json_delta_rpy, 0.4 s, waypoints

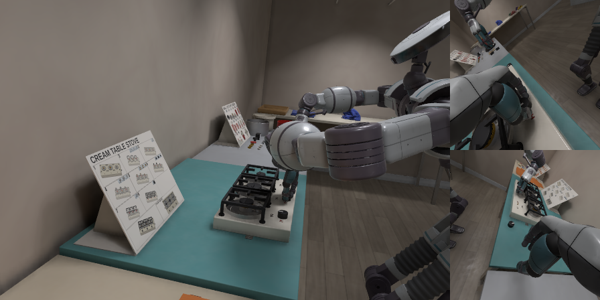R 512 -441 143, 0 -1 -100, 34 94 -1, 41, tips 21 27 153, 30 89 155, 6 89 154. L 517 81 67, -1 0 -100, 19 98 0, 24, tips 22 -37 152, 30 -81 154, 5 -80 154. Base. Camera 480 1355 532, 22 -95 -24, -97 -24 8

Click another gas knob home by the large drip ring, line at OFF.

{"right": {"position": {"x": 0.2, "y": 0.1, "z": -0.2}, "thumb": {"thumb_x": -0.1, "thumb_y": 0.1, "thumb_z": 0.0}, "index": {"index_x": -0.4, "index_y": 0.5, "index_z": -0.8}, "middle": {"middle_x": 0.1, "middle_y": 0.4, "middle_z": 0.0}}, "left": {"position": {"x": -0.5, "y": 0.2, "z": -12.7}, "rotation": {"roll": 0.2, "pitch": 0.3, "yaw": 0.0}, "grip": 0.07, "thumb": {"thumb_x": 3.0, "thumb_y": -28.1, "thumb_z": -10.0}, "index": {"index_x": -0.8, "index_y": 20.0, "index_z": -6.4}, "middle": {"middle_x": 0.8, "middle_y": 10.8, "middle_z": -4.0}}, "base": {"forward": -0.1, "left": 0.0, "turn_left": 0.0}}
